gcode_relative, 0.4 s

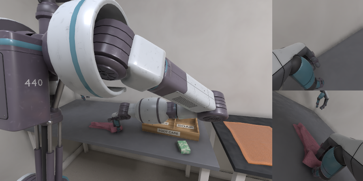R 442 29 25, 13 12 -98, 71 68 17, 25, tips 21 35 153, 30 80 155, 6 80 155. L 701 496 139, 14 0 -99, -99 0 -14, 38, tips 22 -29 153, 30 -87 155, 6 -87 154. Base. Camera -280 -378 558, 91 31 -29, 31 -95 -4

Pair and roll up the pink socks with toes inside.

T1 G91 G1 X3.1 Y2.8 Z-0.5 A0.0 B0.0 C0.0 S0.0
T1 M100 (thumb) 0.2 2.6 0.1
T1 M100 (index) 0.0 -7.7 -0.2
T1 M100 (middle) 0.0 -6.3 0.1
T2 G91 G1 X0.0 Y0.0 Z0.0 A0.0 B0.0 C0.0 S37.6
